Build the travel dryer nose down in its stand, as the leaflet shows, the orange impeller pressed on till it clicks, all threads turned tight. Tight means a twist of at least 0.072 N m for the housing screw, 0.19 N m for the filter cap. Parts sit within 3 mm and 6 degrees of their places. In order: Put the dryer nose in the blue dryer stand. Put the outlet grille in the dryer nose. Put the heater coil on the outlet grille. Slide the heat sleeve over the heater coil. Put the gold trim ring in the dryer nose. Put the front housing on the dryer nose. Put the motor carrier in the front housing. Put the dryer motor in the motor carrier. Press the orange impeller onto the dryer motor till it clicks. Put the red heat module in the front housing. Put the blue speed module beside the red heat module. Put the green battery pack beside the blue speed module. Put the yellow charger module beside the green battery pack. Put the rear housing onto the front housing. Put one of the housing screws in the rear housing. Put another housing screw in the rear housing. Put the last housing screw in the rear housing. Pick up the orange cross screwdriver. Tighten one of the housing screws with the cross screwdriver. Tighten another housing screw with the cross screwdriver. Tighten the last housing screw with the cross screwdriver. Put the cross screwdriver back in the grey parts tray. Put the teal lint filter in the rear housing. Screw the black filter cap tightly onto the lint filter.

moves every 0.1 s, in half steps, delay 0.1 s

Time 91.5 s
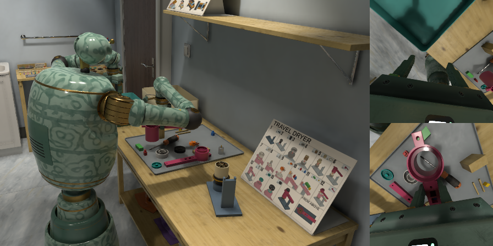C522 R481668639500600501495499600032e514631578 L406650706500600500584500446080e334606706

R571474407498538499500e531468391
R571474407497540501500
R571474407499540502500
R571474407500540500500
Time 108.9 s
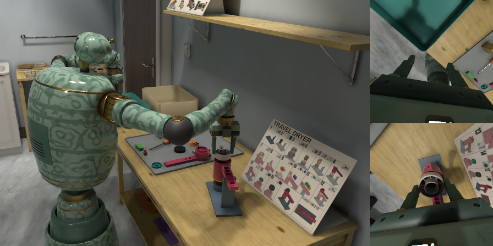C522 R545656550500600499599500510062e501608494 L406650706500600501584501446080e334606706

R500510496502500501500
R500510496
R499510497
R500510500
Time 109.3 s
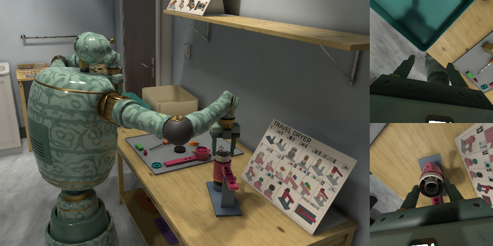C522 R545658550499600500599501510062e500608494 L406650706500600501584501446080e334606706

R500510500
R500512500
R498512499
R498510499
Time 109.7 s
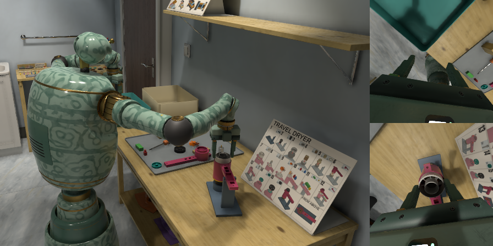C522 R545661550499600500599501510062e500608494 L406650706500600501584501446080e334606706

R500510500
R500510500
R500510500
R498506499
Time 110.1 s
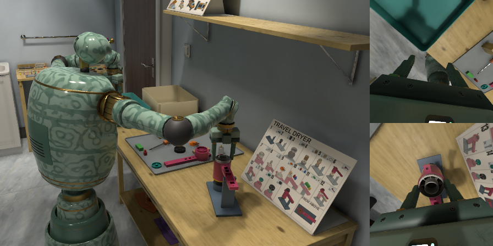C522 R545663550500600500599500510062e500608494 L406650706500600501584501446080e334606706

hold
hold
R500500500500500500500
hold
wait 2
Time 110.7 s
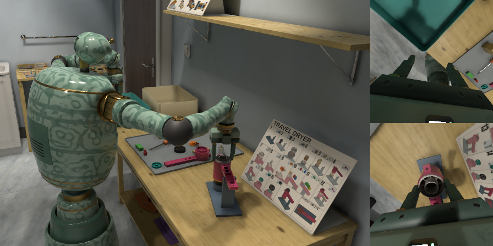C522 R545663550500600500599500510062e500608494 L406650706500600501584501446080e334606706

R500500500500500500510
hold
hold
R499486497
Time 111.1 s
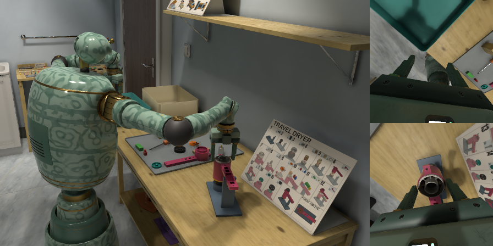C522 R545663550500600500599500510072e500608494 L406650706500600501584501446080e334606706

R498470499
R500464512
R500472532500502500470
R505488560
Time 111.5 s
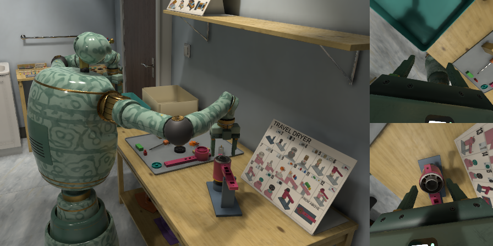C522 R545657551500600500599500510072e501608494 L406650706500600501584501446080e334606706

R509504586
R510516600
R510522604500502500500
R509524606
